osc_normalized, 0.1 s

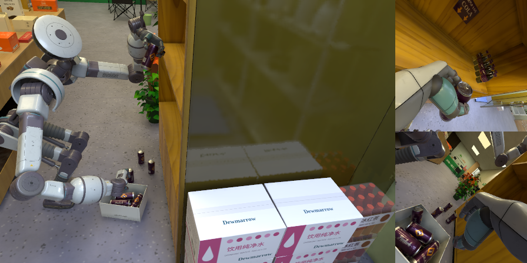R 537 -229 353, 22 41 -88, -9 91 40, 58, tips 21 19 153, 30 97 155, 6 97 154. L 714 -35 1174, -5 -97 -22, -92 -4 39, 49, tips 22 -23 153, 29 -91 154, 6 -93 154. Base. Camera 804 -1531 1657, 11 82 -56, 99 -8 7

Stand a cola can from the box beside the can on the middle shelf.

[0.005, 0.020, -0.037, -0.010, 0.047, 0.013, 0.03, 0.000, 0.000, 0.000, 0.000, 0.000, 0.000, 0.000, 0.000, 0.000, 0.013, 0.006, 0.145, 0.074, -0.022, 0.049, 0.43, 0.000, 0.000, 0.000, 0.000, 0.000, 0.000, 0.000, 0.000, 0.000, 0.000, 0.000, 0.000]
